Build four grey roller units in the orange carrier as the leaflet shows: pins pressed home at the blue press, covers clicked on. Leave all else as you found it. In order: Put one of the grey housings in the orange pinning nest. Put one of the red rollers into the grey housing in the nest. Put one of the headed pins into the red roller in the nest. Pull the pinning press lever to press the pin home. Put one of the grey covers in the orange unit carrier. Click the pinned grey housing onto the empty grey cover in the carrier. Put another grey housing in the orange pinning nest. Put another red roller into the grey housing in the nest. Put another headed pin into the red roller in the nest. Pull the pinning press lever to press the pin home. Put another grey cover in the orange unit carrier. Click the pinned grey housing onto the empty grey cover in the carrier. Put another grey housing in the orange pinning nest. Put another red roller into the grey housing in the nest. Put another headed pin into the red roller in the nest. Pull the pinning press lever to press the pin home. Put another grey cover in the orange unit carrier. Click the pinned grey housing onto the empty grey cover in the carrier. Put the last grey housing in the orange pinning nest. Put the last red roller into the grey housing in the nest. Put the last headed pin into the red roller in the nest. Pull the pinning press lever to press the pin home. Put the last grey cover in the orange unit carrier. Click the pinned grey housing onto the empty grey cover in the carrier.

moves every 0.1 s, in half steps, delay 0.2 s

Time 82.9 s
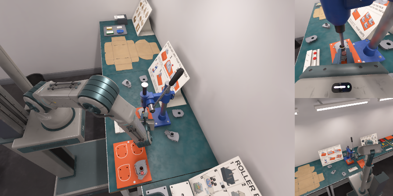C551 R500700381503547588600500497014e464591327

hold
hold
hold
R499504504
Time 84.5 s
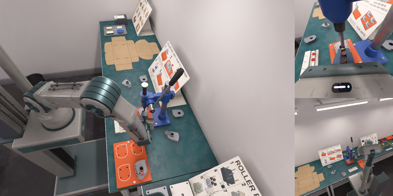C551 R500702383503547588600500496014e466592327

hold
hold
hold
hold
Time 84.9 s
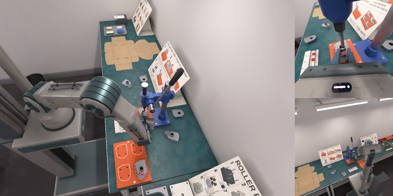C551 R500702383503547588600500496021e466592327

hold
hold
hold
hold
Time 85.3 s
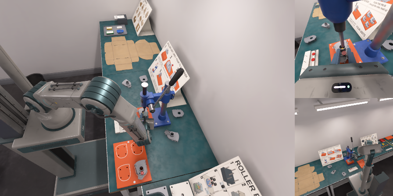C551 R500702383503547588600500496021e466592327

hold
hold
hold
R499492485
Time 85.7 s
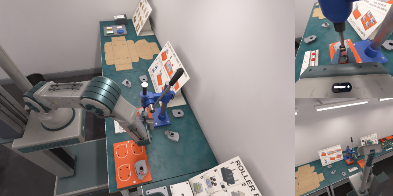C551 R500702383503547588600500496021e466592327

R495484466500500500497
R474480443504496501500
R447484431507492505496
R415490436508486507500
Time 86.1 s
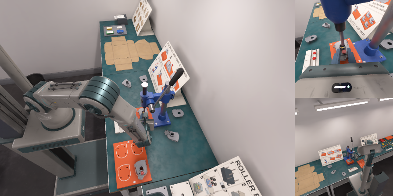C551 R499700380503547588600500496019e464591326

R390500453508480507500
R378516478504478506500
R377534497499476502500
R391552519495480496500
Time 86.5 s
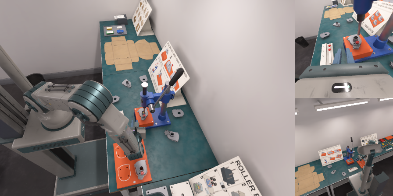C551 R486698368495543590600503504015e460590319

R414562532495486490500
R447556534496492492500
R478542526
R494522515
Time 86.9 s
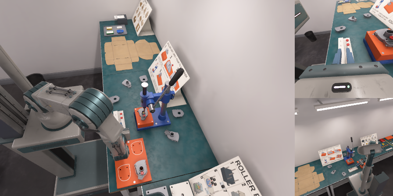C551 R462706368483544588598502518015e461595315

R500508506
hold
hold
hold
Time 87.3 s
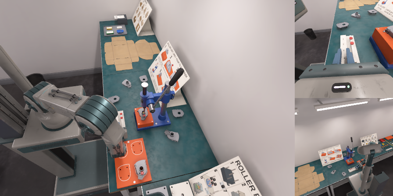C551 R457714373482545587598500520015e463600315

hold
R497506514501500498497
R495514526
R495514526500500500500
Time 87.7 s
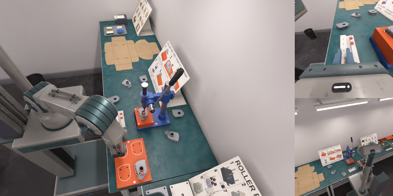C551 R457714373482545587598500520015e463600315

R495510519
R498506512
hold
hold
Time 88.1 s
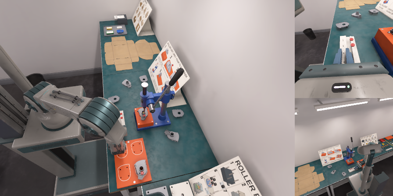C551 R456717378482545587598500520012e465603315

R500498500500500500488
hold
R500500500
hold
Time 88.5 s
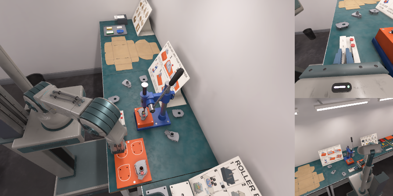C551 R456717378482545587598500521002e465603315

hold
hold
hold
hold
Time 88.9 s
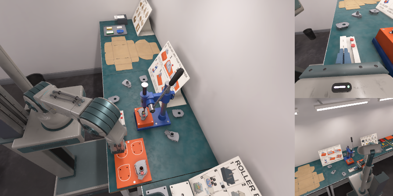C551 R456717378482545587598500521002e465603315

hold
hold
hold
R502482501
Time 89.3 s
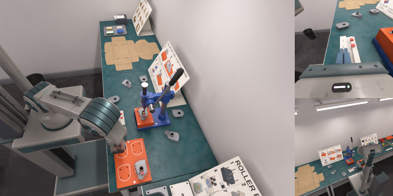C551 R456717378482545587598500520002e465603315

R504460500
R518442492496506499500
R535434481495510496500
R567434469497514497500
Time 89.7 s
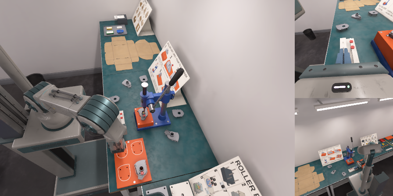C551 R456714378482545587598500520002e463599316

R594440464501518498500
R615454466504520500500
R622468475506518500500
R620484498506516502500
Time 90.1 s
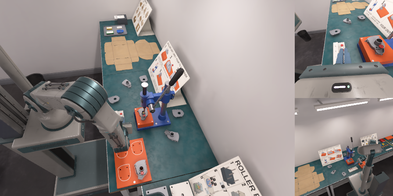C551 R470699373492548587599498510002e457585319

R609498521501514503500
R576510543499510502500
R539516557
R514516554
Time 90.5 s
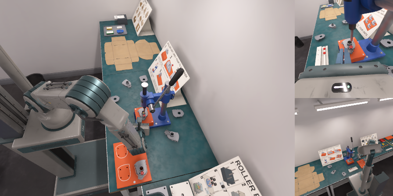C551 R495694372501545589600500499002e460587322

R504514542500502500500
R501508522
hold
R500500500
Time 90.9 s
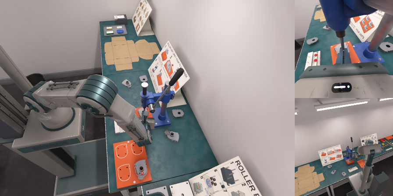C551 R500697382503545589600500497002e464590326

hold
hold
hold
R500502500
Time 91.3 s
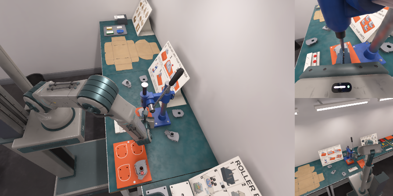C551 R500698383503545589600500496002e464590326

R500504500
R500506500
hold
R500502500
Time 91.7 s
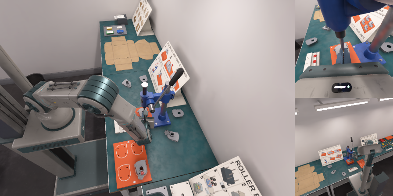C551 R500698383503545589600500496002e464591326

hold
hold
R500502500496500499500
R500502500494502498500
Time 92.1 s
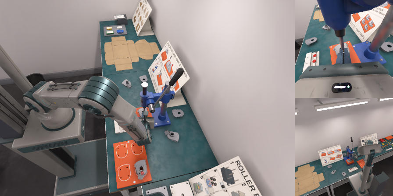C551 R500699383503545589600500496002e464591326

R500504500
R500504500
R500504500
hold
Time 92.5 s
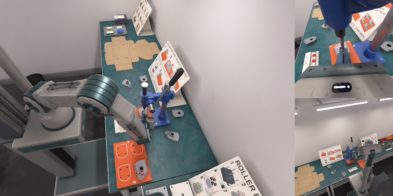C551 R500699383505547588600499495002e464590327

hold
hold
R500500500500500500510
hold
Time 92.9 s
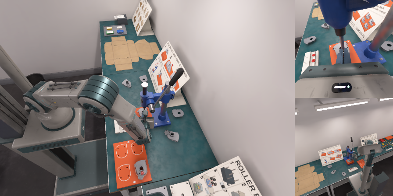C551 R500700383505547588600499495002e464591327

hold
hold
hold
hold
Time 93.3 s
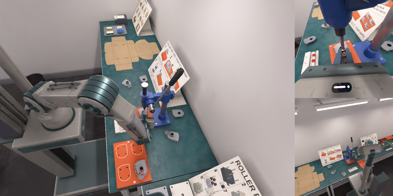C551 R500700383505547588600499495012e464591327

hold
hold
hold
hold
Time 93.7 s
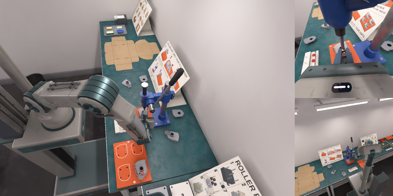C551 R500700383505547588600499495012e464591327

hold
hold
hold
hold
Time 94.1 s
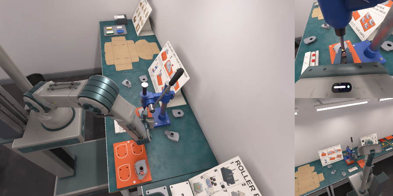C551 R500700383505547588600499495012e464591327

hold
hold
hold
hold
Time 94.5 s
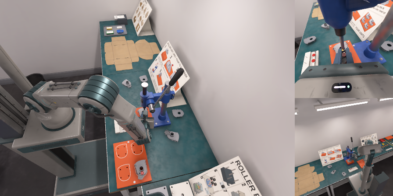C551 R500700383505547588600499495012e464591327

hold
hold
hold
hold
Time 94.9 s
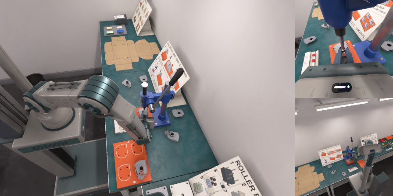C551 R500700383505547588600499495012e464591327

hold
hold
hold
hold
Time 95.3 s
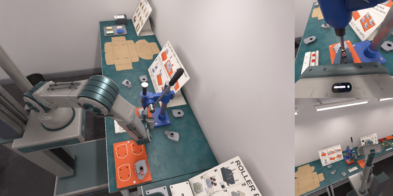C551 R500700383505547588600499495012e464591327

hold
hold
hold
hold
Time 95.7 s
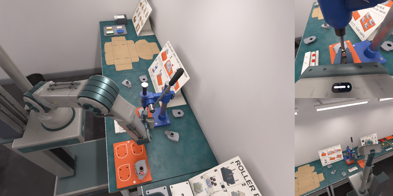C551 R500700383505547588600499495012e464591327

hold
hold
hold
hold
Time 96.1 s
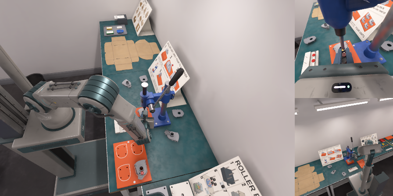C551 R500700383505547588600499495012e464591327

hold
hold
hold
hold
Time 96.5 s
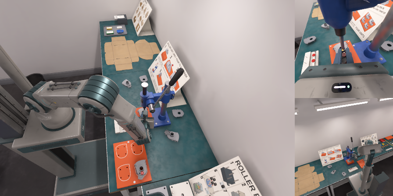C551 R500700383505547588600499495012e464591327

hold
hold
hold
hold
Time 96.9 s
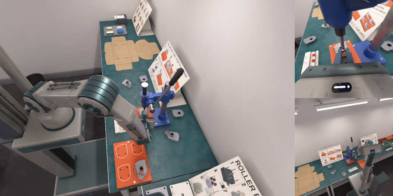C551 R500700383505547588600499495012e464591327

hold
hold
hold
hold
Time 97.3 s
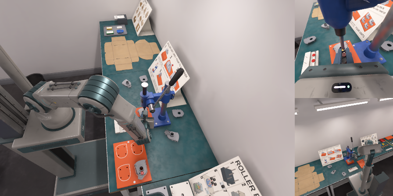C551 R500700383505547588600499495012e464591327

hold
hold
hold
hold
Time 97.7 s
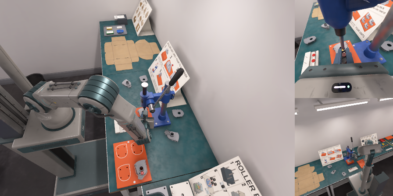C551 R500700383505547588600499495012e464591327

hold
R498492471
R498482442500500500510
R506458421506504502500
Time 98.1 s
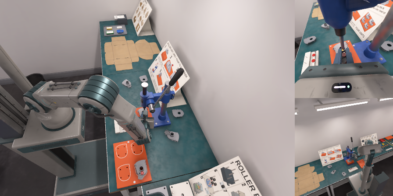C551 R500700383505547588600499495012e464591327

R514434416512506507512
R522414418514506507500
R528402429514506507507
R533392444512504509500
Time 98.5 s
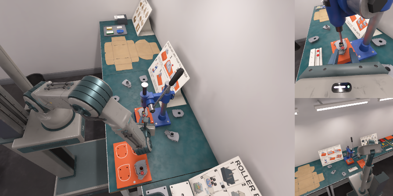C551 R501691368506544590600501493034e459587321

R539386457510498508506
R543382469508494507500
R545382476506494507504
R546382485504494506500
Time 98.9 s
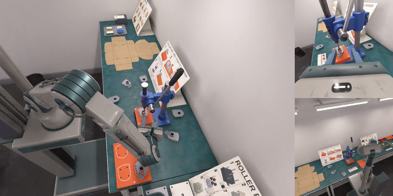C551 R508668355506537593599508491047e453579320

R548382492504492508503
R550384504503494510500
R551386517502496511500
R551396542501500515500
